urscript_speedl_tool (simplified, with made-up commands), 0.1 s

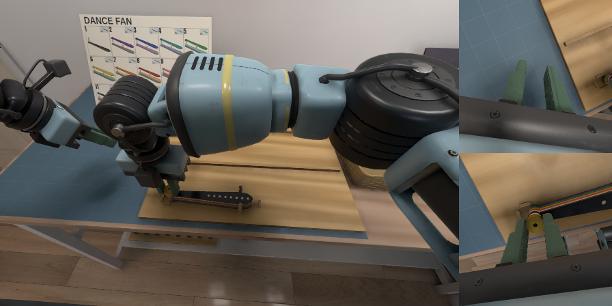R -133 370 216, 0 100 0, 99 0 -12, 21. L -279 310 309, 32 86 39, 78 0 -63, 24. Base. Camera 432, 0 76 65, 100 0 0

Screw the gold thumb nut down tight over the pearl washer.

right: speedl(in_tool([0.001, 0.005, 0.001, -0.02, 0.01, 0.71]), a=5)
right: rq_move(217)
left: speedl(in_tool([0.000, 0.000, 0.000, 0.00, 0.00, 0.00]), a=5)
left: rq_move(200)
set_base([0.000, 0.000, 0.00])
